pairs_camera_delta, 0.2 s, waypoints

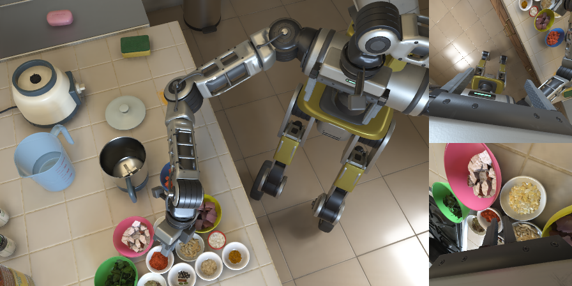R -117 266 997, -28 74 62, 52 -42 74, 12. L 242 -74 775, -1 47 88, -90 -40 20, 110. Camera 1941, 1 -47 -88

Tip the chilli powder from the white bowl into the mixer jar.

R: position x=-2 y=+6 z=+5 rotation rx=-0.1 ry=+0.0 rz=+0.0
